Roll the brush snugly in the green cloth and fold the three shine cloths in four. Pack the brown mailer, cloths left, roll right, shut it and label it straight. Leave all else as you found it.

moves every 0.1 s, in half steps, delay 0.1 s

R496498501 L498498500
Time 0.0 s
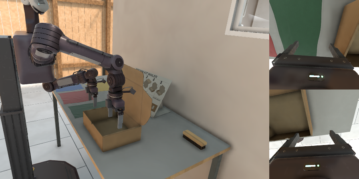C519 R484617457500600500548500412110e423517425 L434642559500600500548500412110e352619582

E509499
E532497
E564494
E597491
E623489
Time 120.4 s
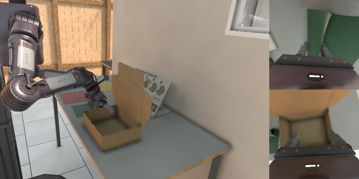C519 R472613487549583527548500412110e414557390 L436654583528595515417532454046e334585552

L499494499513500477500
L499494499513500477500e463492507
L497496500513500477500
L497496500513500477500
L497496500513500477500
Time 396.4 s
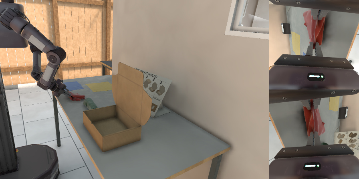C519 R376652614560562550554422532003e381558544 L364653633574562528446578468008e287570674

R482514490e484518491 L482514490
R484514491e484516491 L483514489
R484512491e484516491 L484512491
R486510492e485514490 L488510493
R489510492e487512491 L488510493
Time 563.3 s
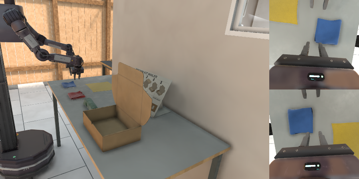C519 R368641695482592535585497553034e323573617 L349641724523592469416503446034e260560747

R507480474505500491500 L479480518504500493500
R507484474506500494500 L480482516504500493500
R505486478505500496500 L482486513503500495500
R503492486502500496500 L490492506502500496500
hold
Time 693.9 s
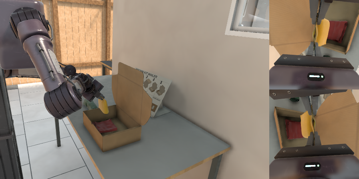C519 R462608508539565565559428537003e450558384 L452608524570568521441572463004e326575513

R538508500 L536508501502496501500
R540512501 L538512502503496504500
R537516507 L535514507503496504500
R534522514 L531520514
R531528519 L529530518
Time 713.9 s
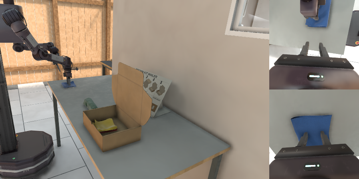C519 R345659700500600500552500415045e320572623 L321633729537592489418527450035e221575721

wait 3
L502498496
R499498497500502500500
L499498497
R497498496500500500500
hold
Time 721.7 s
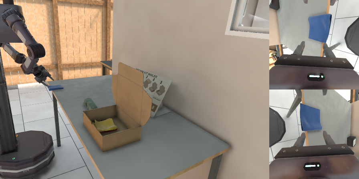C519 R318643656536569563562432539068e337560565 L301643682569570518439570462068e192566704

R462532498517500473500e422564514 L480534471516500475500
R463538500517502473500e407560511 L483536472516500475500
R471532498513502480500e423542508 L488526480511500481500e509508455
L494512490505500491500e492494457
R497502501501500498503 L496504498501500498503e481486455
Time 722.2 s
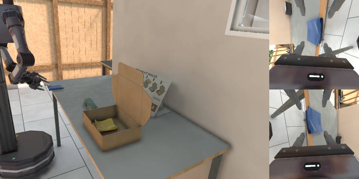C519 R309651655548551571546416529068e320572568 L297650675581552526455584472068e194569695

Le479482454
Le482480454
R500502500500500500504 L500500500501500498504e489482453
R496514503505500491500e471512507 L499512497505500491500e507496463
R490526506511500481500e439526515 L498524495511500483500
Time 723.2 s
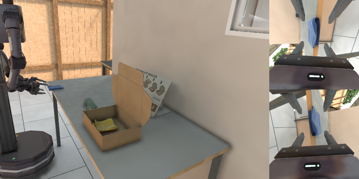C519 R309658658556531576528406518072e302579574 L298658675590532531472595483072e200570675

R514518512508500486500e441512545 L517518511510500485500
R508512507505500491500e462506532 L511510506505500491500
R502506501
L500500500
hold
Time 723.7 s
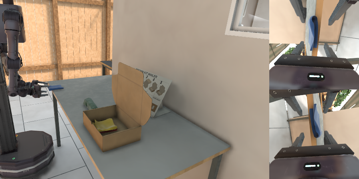C519 R312662660559520578518402511072e290582583 L302662676592520533483598489072e211574672

hold
hold
R501500503 L499500502
R503500504 L499502502
L499502502
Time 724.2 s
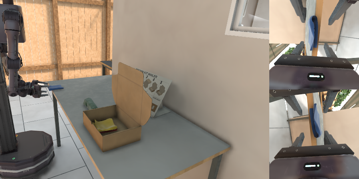C519 R312662660559520578518402511072e290582583 L302662676592520532482598489072e211574673

hold
hold
R506496506502502496500 L506496506501500498500
R513494509503502495500 L515494510503500495500
R517492514504500493500 L520494513504500493500
R522492514505500491497e490502518 L520492513505500491497
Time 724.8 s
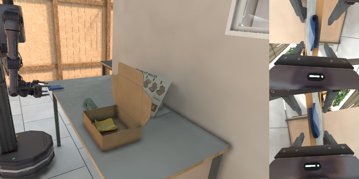C519 R314661662560517578516402510072e289582586 L304661678593517533485598490072e213575673

R518494512504500493500e486502517 L518492512504500493500
R514496508503500495500e489500517 L517494511503500495500
R508496507502500496500e494500511 L511496506502500496500
hold
hold
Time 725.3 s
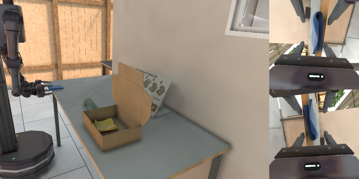C519 R318660664561512579510401507069e287582589 L308660681594512533490599493069e216577673

hold
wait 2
R498496499500500500497 L498496499500500500497
R498492499500500500491 L498494499
R499488497 L496490498
R496488498501500498483e505498475 L495488497
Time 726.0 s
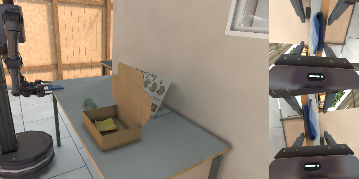C519 R318659664561512578511401507062e289582586 L308659680594512533490599493069e215576674

R496488498e502496476 L495488497
R496488498500500500490e503496479 L496488498501500498476
R498490499e505496482 L500490500
R502490501e503498486 L502492501
hold
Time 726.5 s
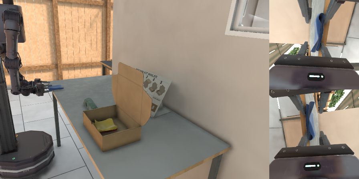C519 R318656664561512579510401507042e289581581 L308656680594511533490599494042e212575674

hold
hold
R499500502500500500479 L500498500500500500479
hold
hold
hold
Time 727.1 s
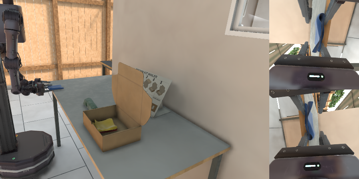C519 R318656664561512579510401507042e289581581 L308656680594511533490599494042e212575674

hold
hold
R498498499
hold
hold
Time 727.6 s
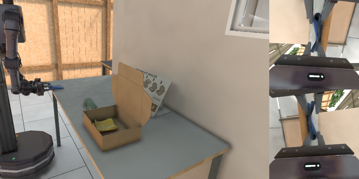C519 R318656664561512579510401507021e290581580 L308656680594511533490599494021e212575674

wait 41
R499500502500500500490 L499500502500500500490
R499500502500500500490 L499500502500500500490
R500500500500500500490 L500500500500500500490
L498500499
R498498499501500498493 L498498499500500500494
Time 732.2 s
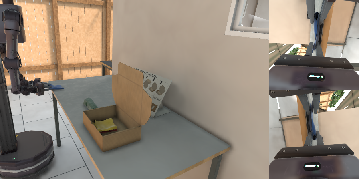C519 R318656664561512579510401507012e289581580 L308656680594511533490599494011e212575674

R498498499501500498494 L498498499500500500494
R499500502500500500495 L500500500500500500494
R500500500500500500495
R500498500500500500495
hold
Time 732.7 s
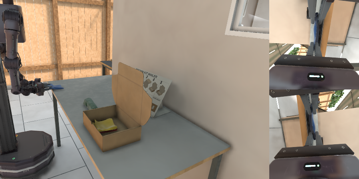C519 R318656664561511579510401506009e289581581 L308656680594512533490599494004e212575674

L497498501500500500490
hold
L498500499
hold
hold
hold
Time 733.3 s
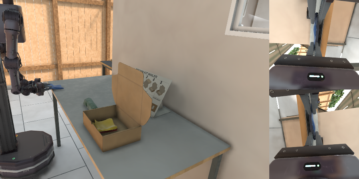C519 R318656664561511579510401506009e289581581 L308656680594512533490599494004e212575674

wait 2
R504490502498500504500 L503490504498500504500
R506480506495500509500 L508480507495500509500
R508474507494500511500 L510474508494500511500
R510472508494498511500 L511472506494500511500
R512470507493498512500 L511468509494500511500
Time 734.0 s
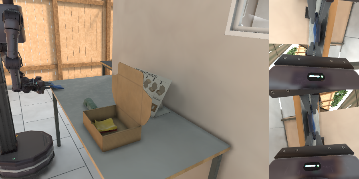C519 R319651665560518578516402510009e298579572 L310652681593519533484598490004e205573678

R514468508493500512500 L511466509491500511500
R513466509491500513500 L513466509491500513500
R515464510490500515500 L513466509490500515500
R515462510490500518500 L515462510489500517500
R517462511490500518500 L515460510489500519500
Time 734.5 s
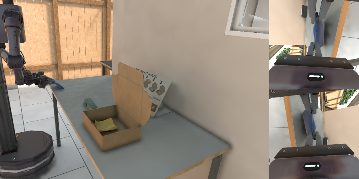C519 R323642668556532576529406518009e309573562 L313642684589533531471594482004e197569683

R517460511489500517500 L517460511489500519500
R517460511489500517500 L517462511489500517500
R518460512489500519500e539476483 L518460512489500517500
R518460512489500519500e539476487 L518458512488500518500
R518458512490500515500 L518460512489500517500
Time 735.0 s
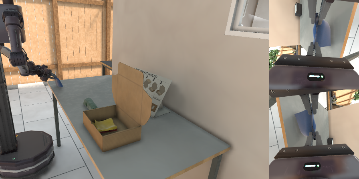C519 R329632671549550572545415528009e319566556 L319631687582551526456585472004e194568685

R518458512491500511500 L518460512493500512500
R518460512495500509500 L520458513495500509500
R520460513496500507500 L520460513495500509500
R519460515496500507500 L518462512496498507500
R518462512496500507500 L518464512495498504500
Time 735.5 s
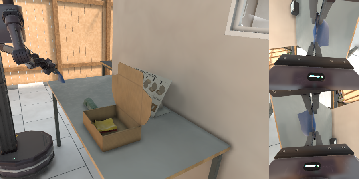C519 R334620674544559568553422533009e325562555 L324620690576561522447578467004e197570685

R517466511497500505500 L518466512495500504500e517510489
R517468511497500505500 L517466511496500507500
R517470511497500505500 L514468512496500507500
R515472510497498505500 L515472510497500505500
R513474509497500505500 L513476509498500504500
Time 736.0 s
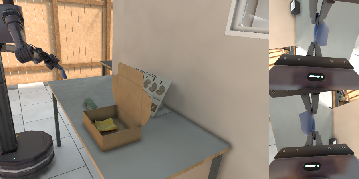C519 R340612678540563566557426536009e329559555 L329612694572566520442573464004e202573682

R511478509496500503500 L511478509498500504500
R506486506497500501500 L504486505
hold
hold
hold
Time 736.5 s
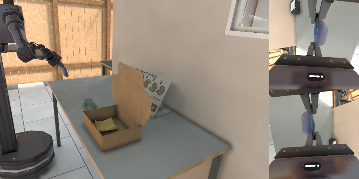C519 R342608679539566565559428537009e331558555 L332608695571568519441572463004e205574682

hold
R497500501
R495500502
hold
hold
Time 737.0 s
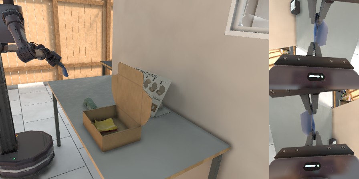C519 R342608679539566565559428537009e330559556 L332608695571568520441572463004e205574682

hold
L497500501
B500499500
B500496500
B501492500
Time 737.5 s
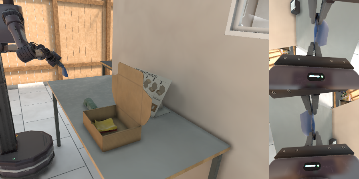C519 R342608679539566565559428537009e331559555 L332608695571568519441572463004e205574681

B501487500
B502483500
R500500496502500501500 B502478500
B502474500
L499498497 B502470500
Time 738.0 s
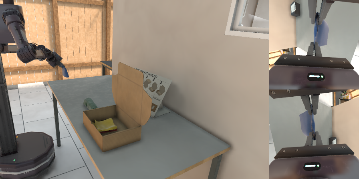C519 R347608672539565565559428537009e336559546 L337608688571568519441572463004e211574673

B503467500
B504463500
B504459500
B504455501
B504452501
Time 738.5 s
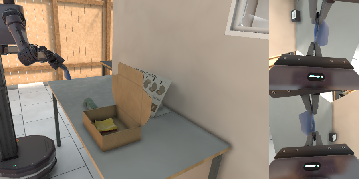C519 R358608655539565565559428537009e349559529 L348608671571568519441572463004e223574655

B504449500
B504447500
B505444500
R498498499 B505442500
B505440500
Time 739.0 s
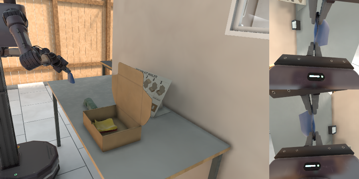C519 R373608633539565565559428537009e362559509 L363608649571568520441572463004e236574635

B506439501
B506438501
B506436500
B505435500
B505435500
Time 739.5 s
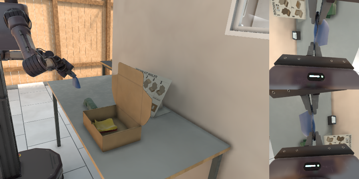C519 R394608602538565565559428537009e385559475 L384608618571568520441572463004e259574601

B506435500
B506435500
B506436501
B506437501
B505438500
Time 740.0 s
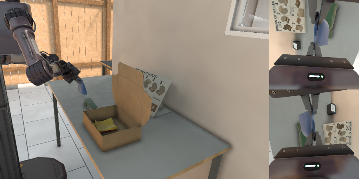C519 R414608572538565565559428537009e406559445 L404608588571568520441572463004e279574571

B505439500
B505441500
B505443500
B505445500
B505447501
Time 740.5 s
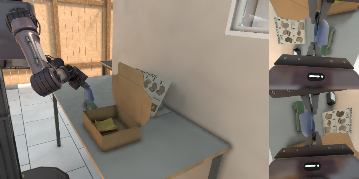C519 R433608544538565565559428537009e424559418 L423608560571568520441572463004e298574544

B504451501
B504454500
B504457500
B503461500
B503465500
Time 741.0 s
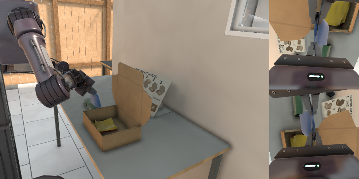C519 R447608523538565565559428537009e438559398 L437608539571568520441572463004e312574523

B503468500
B503472500
B502476500
B502481500
B501485500
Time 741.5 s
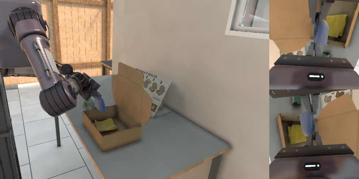C519 R456608510538565565559428537009e446559386 L446608526570568520441572463004e320574511

B501489500
B500494500
hold
hold
hold
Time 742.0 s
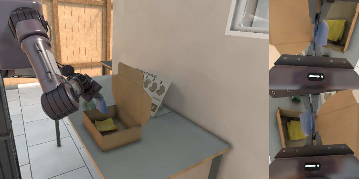C519 R458608507538565565559428537009e448559383 L448608523571568520441572463004e321574509

hold
hold
hold
hold
hold
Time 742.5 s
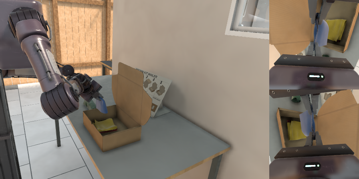C519 R458608507538565565559428537009e448559383 L448608523571568520441572463004e322574509

hold
hold
R513500501 L513500501
R530502500 L530502500502498501500
R538506501 L538504501503496502500
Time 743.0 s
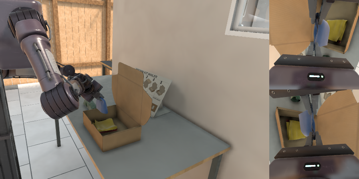C519 R461609507538565565559428537009e449558383 L451608523570568521441572463004e326576508

R541508505 L541508505503496504500
R539510508 L539512508501496503500
R536512513 L536516513502496501500
R535520520 L535522520
R535530524 L535528524
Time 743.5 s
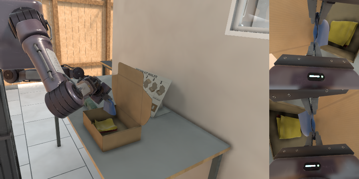C519 R473613510538565565559428537009e451558386 L463613526568569525441572463004e338580507

R533534523 L530534524e530506500
R526538519 L523538520e523504499
R515540511 L515540511e516502500
R506536506 L508538507
R501534503 L501534503
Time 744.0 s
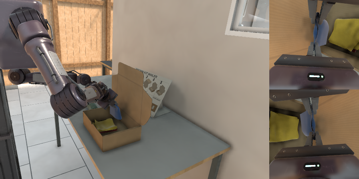C519 R480623514538565565559428537009e451562392 L470623530568569525441572462004e344581508

R499530502 L497530501
R497518501 L496518503
L499504502
hold
hold
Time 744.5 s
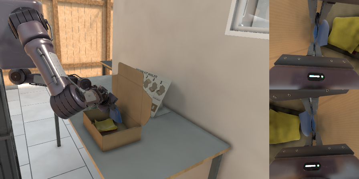C519 R480628514538565565559428537009e450563393 L470628530568569525441572462004e344581508

hold
hold
hold
hold
hold
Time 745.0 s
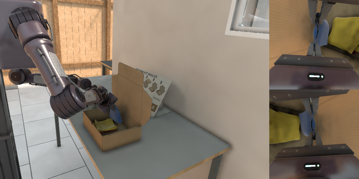C519 R480628514538565565559428537009e450563393 L470628530568569525441572462004e344581508

hold
hold
R495502497499500502500 L493502496499500502500
R490506494496500503500 L488506493497500505500
R488510493495502504500 L486510492496500507500
